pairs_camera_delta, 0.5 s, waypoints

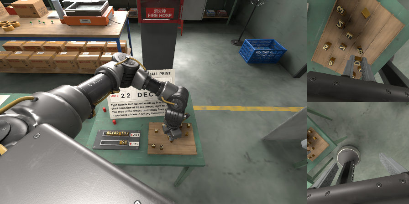R 463 133 343, 0 64 77, 88 36 -30, 110. L 92 185 731, 1 64 77, 32 72 -61, 19. Base. Head 28 50. Camera 744, 0 -64 -77

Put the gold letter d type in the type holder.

R: position x=+0 y=+0 z=+0 rotation rx=+0.0 ry=+0.1 rz=-0.1 | L: position x=-92 y=-2 z=-10 rotation rx=+0.0 ry=-32.3 rz=-38.2 grip=-9 | base forward=+0 left=+0 turn_left=+0.0 | head pan=-0.1 tilt=+0.0
